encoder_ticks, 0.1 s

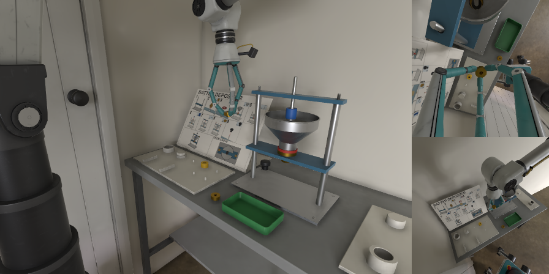R joints 101 55 -116 123 84 -78 -82, 477 -262 243, -3 -10 -99, -86 50 -2, 23, tips 0 -16 198, 16 10 199, -17 9 199. Torso joints 473. Base. Camera -224 -468 402, 88 36 -32, 38 -93 0
3193,2679,726,3452,3009,1159,1113,23,0,-16,198,16,10,199,-17,9,199,473,0,0,2048

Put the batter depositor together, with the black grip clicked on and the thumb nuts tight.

3278,2748,776,3446,3109,1114,703,8,0,-3,194,-7,-2,190,6,-3,190,473,0,0,2048
